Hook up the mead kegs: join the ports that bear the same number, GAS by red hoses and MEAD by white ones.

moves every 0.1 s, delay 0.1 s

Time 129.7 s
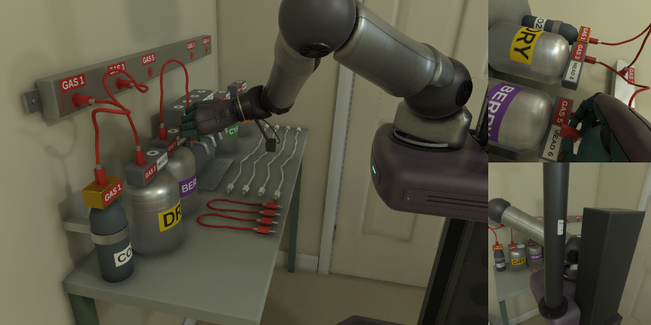C524 R465573459429544554436490424003t518533606i518558608m506544570r490540562l479539556e522503379

hold
Rm500500497r500501497l500501498
hold
Rm500500497r499501498l500501498
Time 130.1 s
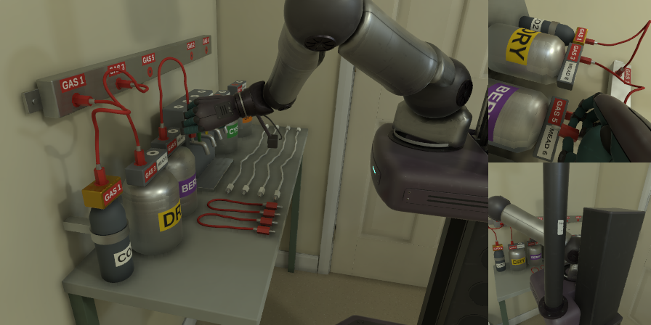C524 R466571459429544554436491424003t518533606i519558608m506544566r491541559l479540553e524502379

R502498500500499499500t501512494i502486493m500501498r499501499l500501499
R508491496503497497500t502519489i504480487e507497492
R515483491507495494500t502521488i504479486r500501499
R524474485511492491500t502522487i505478485r500501499l500501499
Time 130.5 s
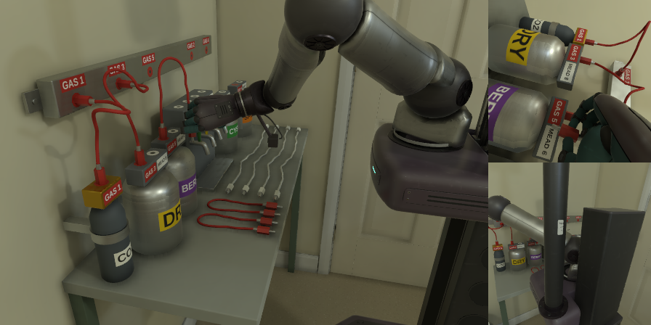C524 R466570458429545554436492423003t518533606i518558608m506545563r490542557l478541552e524501378

R531468481515490488500r500501499
R535464479516488487500
R536462479517488486500e548484466
R537462478517488486500e550489466
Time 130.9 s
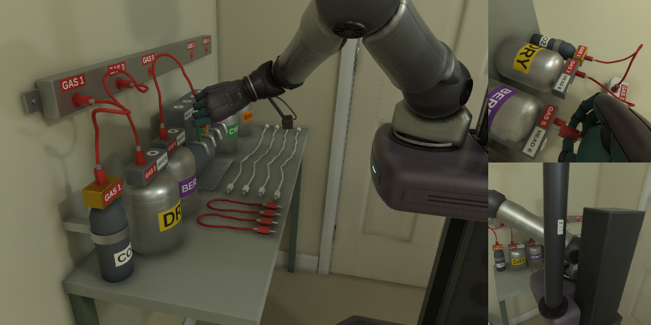C524 R474562453429546553444509417003t518533606i518557608m506545563r490543556l478542551e534496370

R537462478518488485500e552495465
R537462478518488485500e551500467
R537462479518488486500e548505469
R535463480517487487500e543509472
